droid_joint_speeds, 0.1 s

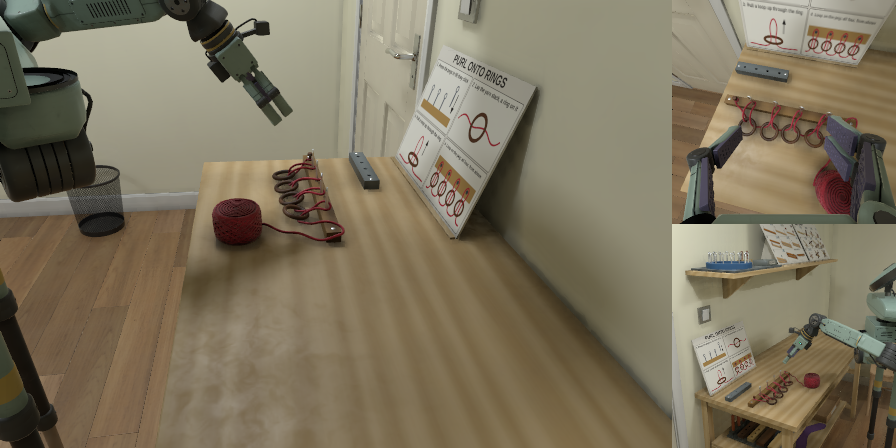R joints -96 107 59 134 76 68 -34, 631 79 202, 57 -13 -81, -22 -97 0, 100. Torso joints 588. Base. Camera 194 -746 462, 51 71 -49, 82 -57 4

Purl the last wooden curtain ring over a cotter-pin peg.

done
